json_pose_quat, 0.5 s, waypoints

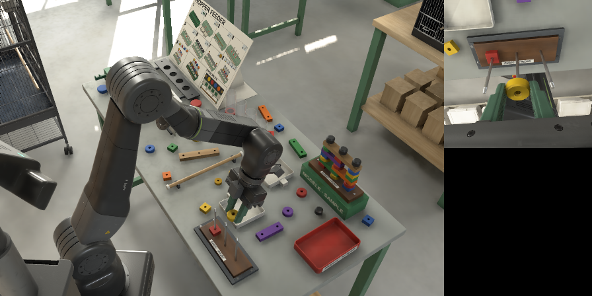R 218 -356 159, -19 29 -94, -83 -56 0, 32. Base. Camera -506 -339 1143, 70 2 -71, 4 -100 1
{"arm": {"position": [0.218, -0.356, 0.159], "rotation": [0.082, -0.871, 0.460, 0.154], "gripper": 0.032}, "base": [0.000, 0.000, 0.000]}

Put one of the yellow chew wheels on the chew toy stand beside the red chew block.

{"arm": {"position": [0.208, -0.340, 0.154], "gripper": 0.000}}
